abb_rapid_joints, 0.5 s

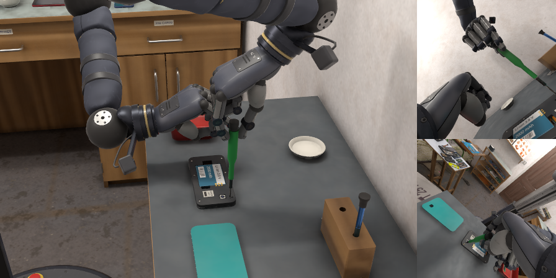R joints 75 15 -102 57 105 -102 -157, 498 -147 1021, -5 5 -100, -95 -32 3, 2, tips 16 36 125, 16 62 125, 7 45 63, -10 43 56, -22 42 51. L joints 21 -2 -84 60 -76 -89 106, 490 -36 961, 83 26 -49, -51 2 -86, 0, tips 21 -44 81, 17 -48 124, 6 -44 74, -10 -40 66, -23 -38 60. Torso joints 920. Base. Camera 509 -868 1489, -6 83 -56, 100 7 -1
T_ROB_R: MoveAbsJ [74.5,15.5,-102.4,56.9,104.7,-102.4,-157.5], vmax, fine, tool0;
T_ROB_R: g_MoveTo 2.2;
T_ROB_R: Set_thumb [15.6,35.9,124.5];
T_ROB_R: Set_index [15.7,61.6,124.7];
T_ROB_R: Set_middle [6.7,44.7,63.1];
T_ROB_R: Set_ring [-9.8,43.1,56.1];
T_ROB_R: Set_little [-21.8,41.5,50.9];
T_ROB_L: MoveAbsJ [20.6,-2.0,-83.9,59.9,-76.1,-88.6,106.0], vmax, fine, tool0;
T_ROB_L: g_MoveTo 0.0;
T_ROB_L: Set_thumb [21.1,-44.0,80.6];
T_ROB_L: Set_index [17.2,-47.9,124.4];
T_ROB_L: Set_middle [6.1,-43.7,74.1];
T_ROB_L: Set_ring [-10.2,-40.4,66.4];
T_ROB_L: Set_little [-22.6,-38.3,60.1];
Set_torso [920.4];
Set_base [0.0,0.0,0.0];

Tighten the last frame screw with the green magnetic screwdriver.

T_ROB_R: g_MoveTo 0.0;
T_ROB_R: Set_thumb [16.4,45.1,121.2];
T_ROB_R: Set_index [17.3,52.5,122.1];
T_ROB_R: Set_middle [6.7,44.8,63.1];
T_ROB_R: Set_ring [-10.0,42.4,55.7];
T_ROB_R: Set_little [-21.2,40.8,51.5];
T_ROB_L: Set_thumb [21.1,-43.9,80.6];
T_ROB_L: Set_index [16.8,-47.8,125.0];
T_ROB_L: Set_middle [5.9,-43.9,74.8];
T_ROB_L: Set_ring [-9.9,-40.3,66.1];
T_ROB_L: Set_little [-22.6,-38.4,60.0];
Set_base [0.2,-0.1,0.0];
